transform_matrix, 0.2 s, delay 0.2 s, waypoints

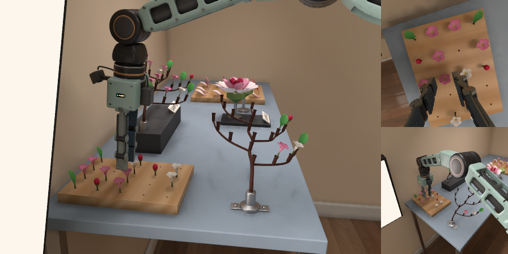R 722 -122 88, 10 -2 -100, -2 -100 1, 36. Base. Camera 472 582 401, 14 -94 -31, -99 -15 1
matrix: 0.995 -0.018 0.096 0.722 -0.017 -1.000 -0.016 -0.122 0.097 0.014 -0.995 0.088; gripper: 0.036
base: 0.000 0.000 0.000

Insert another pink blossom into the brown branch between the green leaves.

matrix: 0.995 -0.020 0.098 0.722 -0.018 -1.000 -0.017 -0.122 0.098 0.015 -0.995 0.082
